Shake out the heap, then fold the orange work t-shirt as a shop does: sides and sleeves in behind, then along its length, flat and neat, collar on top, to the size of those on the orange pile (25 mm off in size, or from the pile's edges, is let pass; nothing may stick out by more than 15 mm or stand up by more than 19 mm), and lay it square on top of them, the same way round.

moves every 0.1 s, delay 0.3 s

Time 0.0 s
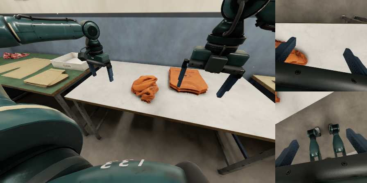C539 R550548310500600501588500453110e600506255 L452565358501600500411501546110e397509306 E527539

hold
E490503
E465510
E431519
E400527
E383532
E385531
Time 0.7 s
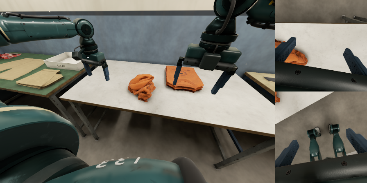C541 R544548313500600501591500460110e598506263 L443565355501600500408501540110e392508300 E523541

E407525
E441516
hold
hold
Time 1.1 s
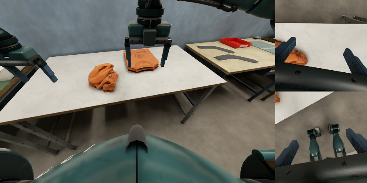C548 R501545327500600501600500504110e572503305 L392562319500600501400501495110e371506247 E496548

hold
hold
hold
hold
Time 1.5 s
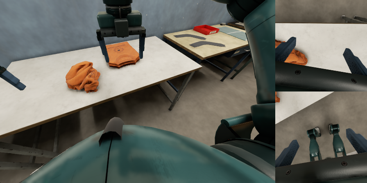C550 R487544327500600501598500519110e560502315 L380561303500600501402501480110e370505228 E488550

hold
B503503502
B507508505
B512514508
B517519511
B522525514
B525529517
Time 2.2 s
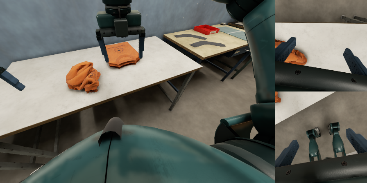C550 R487544327500600501598500519110e559502316 L380561303500600501402500480110e369505228 E488550

B528533519
B530535520
B532537521
B533539522
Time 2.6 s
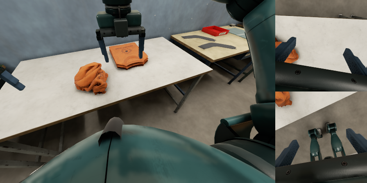C550 R487544327500600501598500519110e560502315 L380561303500600501402500480110e370505228 E488550

B533539523
B533538522
B532537521
B530535520
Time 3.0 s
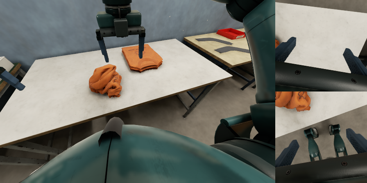C550 R487544327500600501598500519110e560502315 L380561303500600501402500480110e370505228 E488550

B527532519
B524528517
B521524514
B517520511
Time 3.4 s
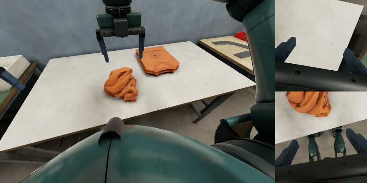C550 R487544327500600501598500519110e560502315 L380561303500600501402501480110e370505228 E488550

B512514508
B507508505
hold
hold
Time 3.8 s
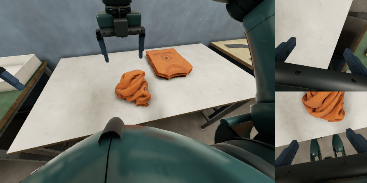C550 R487544327500600501598500519110e560502315 L380561303501600501402501480110e370505228 E488550

hold
hold
hold
E504496
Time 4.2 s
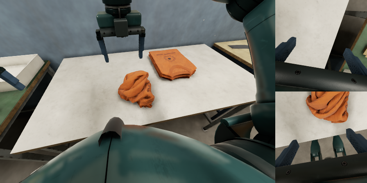C550 R487544327500600501598500519110e560502315 L380561303500600501402501480110e370505228 E488550

E518479
E538456
E550441
E544448
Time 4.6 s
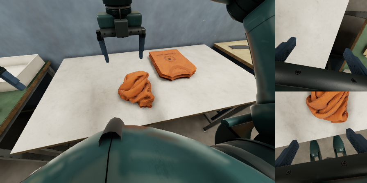C550 R488544327500600501598500519110e560502315 L381561304500600501402501481110e370505229 E488550

hold
hold
hold
hold
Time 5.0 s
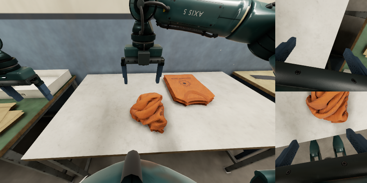C538 R505549325500600501600500501110e574507300 L395566321501600501400501498110e372509249 E498538

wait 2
R501501500500500500496
R504507498
R508515496500500500491
R513525493
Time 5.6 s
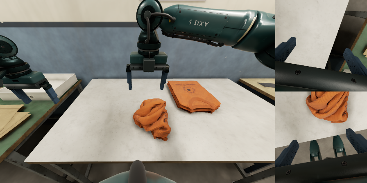C536 R507550324500600501600500498110e576507298 L398566323501600501400501501110e372510252 E500536

R516532491500500500492
R518536489
R518537489499500500491
R518536490e521515496
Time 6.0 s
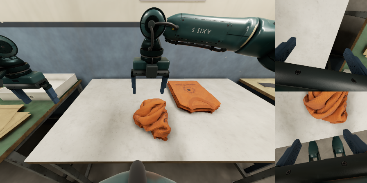C536 R510555323500600501600500498097e580510298 L398566323501600501400501501110e372510252 E500536

R518536490499499500491
R519536489
R519536490500500500492
R518535490
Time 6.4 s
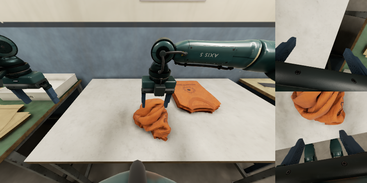C536 R517571318500600500600500498080e589517297 L398566323501600501400501501110e372510252 E500536

R517534490500500500496
R515528492
R511521494
R505511497
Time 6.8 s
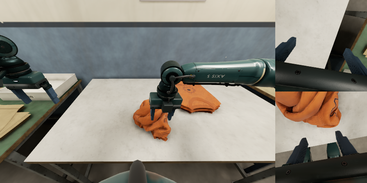C536 R525586314500600500600500499064e597525295 L398566323501600501400501501110e372510252 E500536

Re501497499
hold
hold
R500506502500502500511
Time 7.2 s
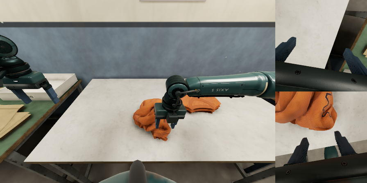C536 R530595311500600500600500499060e601530293 L398566323501600501400501501110e372510252 E500536

R499513505500504500534
R499521507499506500500
R498527507499507500532
R499530506500507500500
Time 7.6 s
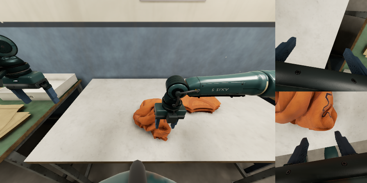C536 R530595312500600500600500498065e601529293 L398566323501600501400501501110e372510252 E500536

R499530504500506500516
R499531503500505500500
R499530503500504500500
R500525502500503500500
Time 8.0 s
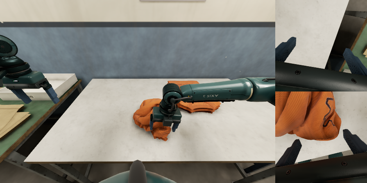C536 R529606314500600499599500489101e599534295 L398566323501600501400501501110e372510252 E500536

R500518501501502500500
R500509500
hold
R501506499
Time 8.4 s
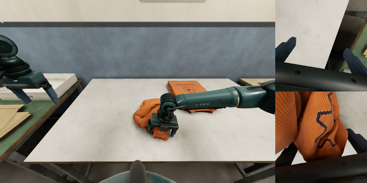C536 R529618316500600499599500483108e598540297 L398566323501600501400501501110e372510252 E500536

hold
hold
R502506499
R502508499
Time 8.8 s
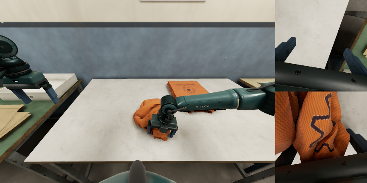C536 R528619316498600501598502482108e598541297 L398566323501600501400501501110e372510252 E500536

R502510499
R500500500500500500500
R501500500499500499500
hold
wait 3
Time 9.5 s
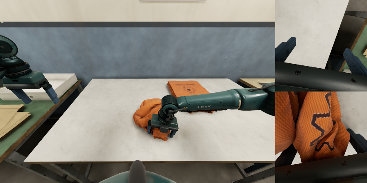C536 R529619316497600501598503482108e599541296 L398566323501600501400501501110e372510252 E500536

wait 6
R502499495498496497496
R502498492498491496492
R501501491498490497500
R501505493499492499500
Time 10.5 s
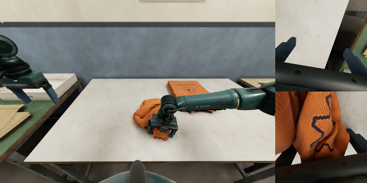C536 R529619316498600501598502482108e598541296 L398566323501600501400501501110e372510252 E500536

R501505495499495500500
R501505497
hold
hold
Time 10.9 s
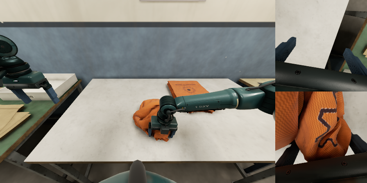C536 R529618314501600499600499493100e597541297 L398566323501600501400501501110e372510252 E500536

hold
R502505498
R502507498
R501509498
R500500500500500500500
R501500499499500498500
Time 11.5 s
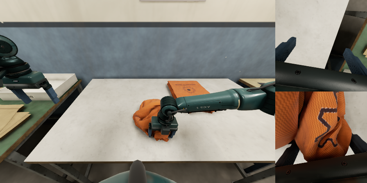C536 R529618313500600500600500495100e598541297 L398566323501600501400501501110e372510252 E500536

hold
hold
hold
hold
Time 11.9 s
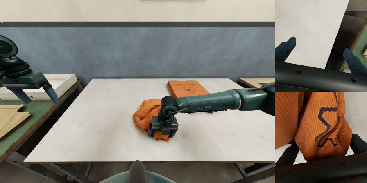C536 R529618313500600500600500495100e599541296 L398566323501600501400501501110e372510252 E500536

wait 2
R502493498500499498500
R503486497
R502480498
R502481500
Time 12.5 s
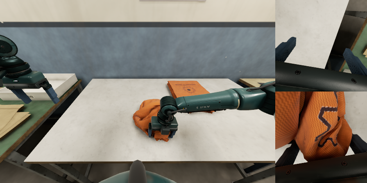C536 R529618313500600499600500495100e598541297 L398566323501600501400501501110e372510252 E500536

R501488500
R501496500
hold
hold
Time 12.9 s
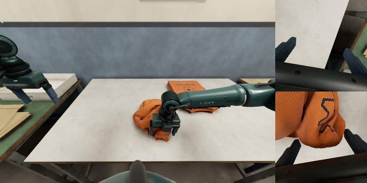C536 R530611313502600500600498496100e599537296 L398566323501600501400501501110e372510252 E500536

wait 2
R501502499500494501500
R501504498500488502500
R502506498500485502500
R501508499501486501500
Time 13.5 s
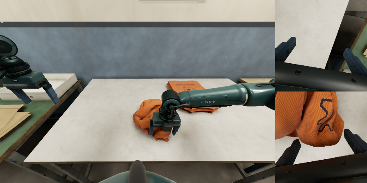C536 R530610312502600499600498496100e599537295 L398566323501600501400501501110e372510252 E500536

R501512500501490501500
R500514500500494500500
R500511501
R500504500500499500500
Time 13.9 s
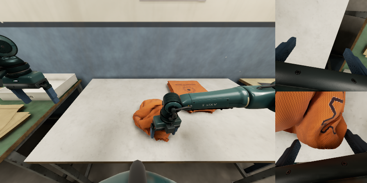C536 R530613312500600500599500516100e601538295 L398566323501600501400501501110e372510252 E500536

R500500500
hold
hold
R500501500
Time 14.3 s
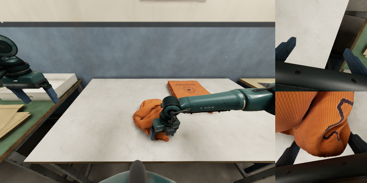C536 R531617312500600500598500520100e600541295 L398566323501600501400501501110e372510252 E500536

R500502500
R500504500
R500505500
R500505500
R500505500
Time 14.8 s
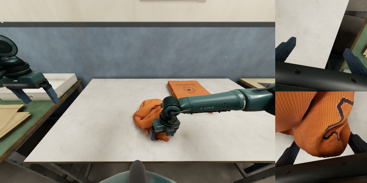C536 R530617312500600500598500520100e600541295 L398566323501600501400501501110e372510252 E500536

R500505500
R500505500
R500500500
hold
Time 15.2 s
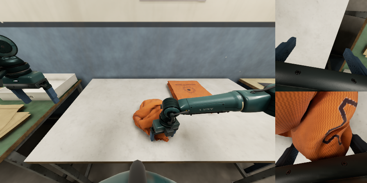C536 R530619312500600500598500520100e600542295 L398566323501600501400501501110e372510252 E500536

hold
hold
hold
hold
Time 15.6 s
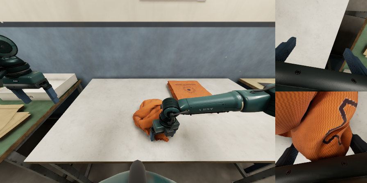C536 R530619312500600500598500520100e600542295 L398566323501600501400501501110e372510252 E500536

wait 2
R500501499
hold
R500502499
R500503499500500500485
R500502500
hold
R500502500
R500502500499500501497
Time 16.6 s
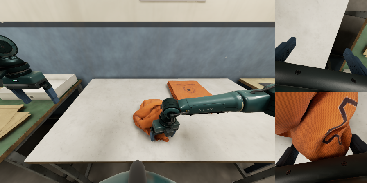C536 R530619312500600501598500520093e600542295 L398566323501600501400501501110e372510252 E500536

hold
R499502500500500501490
R499502500500500500490
R498501499499500501493
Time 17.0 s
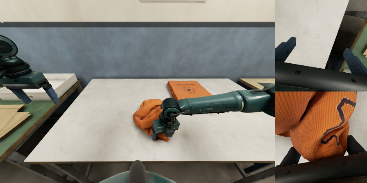C536 R531619312500600500598500520083e600542295 L398566323501600501400501501110e372510252 E500536

hold
R500502500500500501490
R499502500500500500490
R498502499500500501493
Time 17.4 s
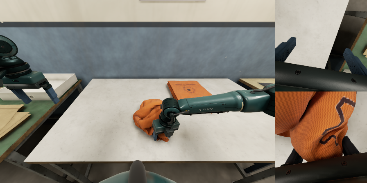C536 R531619312500600500598500520068e600542295 L398566323501600501400501501110e372510252 E500536

hold
R500501500499500501490
R499501500499500500490
R498502500500500501494
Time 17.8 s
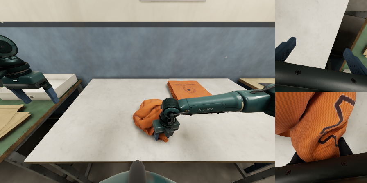C536 R531619312500600501598500520053e600542295 L398566323501600501400501501110e372510252 E500536

hold
R500501500500500501490
hold
R498501499499499500496
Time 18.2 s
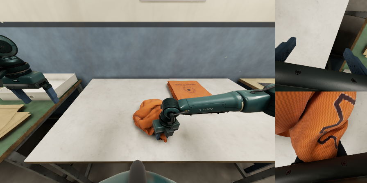C536 R531619312500600501598500519039e600542295 L398566323501600501400501501110e372510252 E500536

hold
R499502500
R499502500500500501500
R500502500500500501490
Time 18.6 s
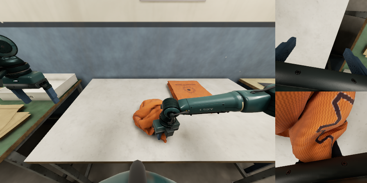C536 R531619312500600500598500520027e600542295 L398566323501600501400501501110e372510252 E500536

R500501500500500501490
R498501500500500501494
hold
R499502500500500500492
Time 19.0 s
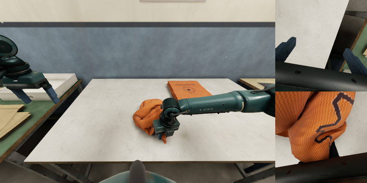C536 R531619312500600500598500520019e600542295 L398566323500600501400500501110e372510252 E500536

R499502500500500500492
R499501500499500501495
hold
R499502500500500500495
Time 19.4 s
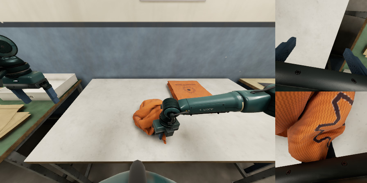C536 R531619312500600501598500520012e600542295 L398566323501600501400500501110e372510252 E500536

hold
hold
R499501500
hold
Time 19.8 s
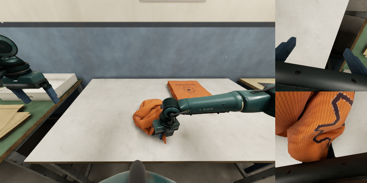C536 R531619312500600500598500520010e600542295 L398566323501600501400500501110e372510252 E500536

hold
R499491503502500501500
R497481506504500502500
R496468511507501502500
R494459514509502502500
R493454515511502502500
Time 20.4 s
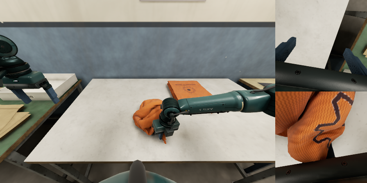C536 R530618312500600501598500520009e600541295 L398566323501600501400501501110e372510252 E500536

R493454515511501502500
R492454515511501502500
R492454516511501502500e497476497
R490455516511500502500e497476497
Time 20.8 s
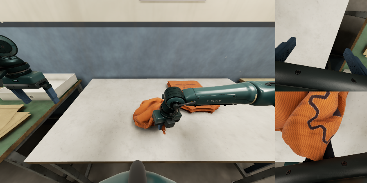C536 R528602317497599513598501518009e602534293 L398566323501600501400501501110e372510252 E500536

R489455517512499503500e497479496
R488456517513499503500e496482497
R488455517513499503500e495482497
R487454518513498503500e494482498
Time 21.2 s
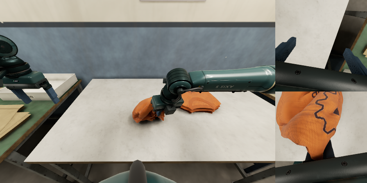C536 R525583324494596529598501518009e601525292 L398566323500600501400500501110e372510252 E500536

R486455518513498503500e493483498
R485455518513498503500e491482498
R485455517513498503500
R485454516513498503500
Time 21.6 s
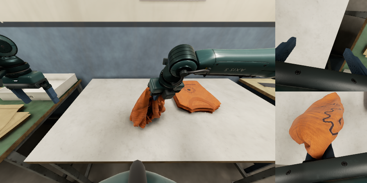C536 R520565331490589545598501520009e599517291 L398566323501600501400501501110e372510252 E500536

R485454516513499503500
R485454515513499503500
R485454513513498503500
R486454511512498503500
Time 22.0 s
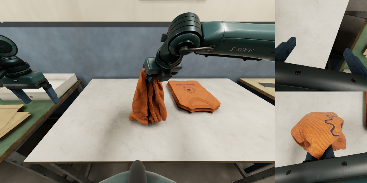C536 R514546338485579560597501523009e595510290 L398566323501600501400501501110e372510252 E500536

R487453511511498503500
R487452511511498503500e490484495
R487453509511498503500
R487452509510498504500
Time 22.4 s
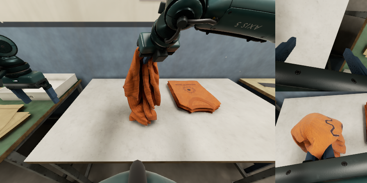C536 R508527343481566572597501525009e591505290 L398566323500600501400500501110e372510252 E500536

R487452509510498504500
R487452508510498503500
R488452507510498503500
R488451507510498503500
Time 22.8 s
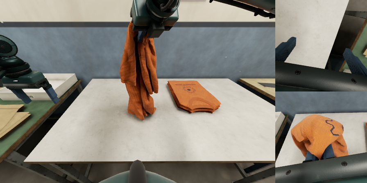C536 R503507347476554580596501528009e586498288 L398566323500600501400500501110e372510252 E500536

R488452507510498504500
R487451506511498504500
R488452505510498503500
R491461503508499502500
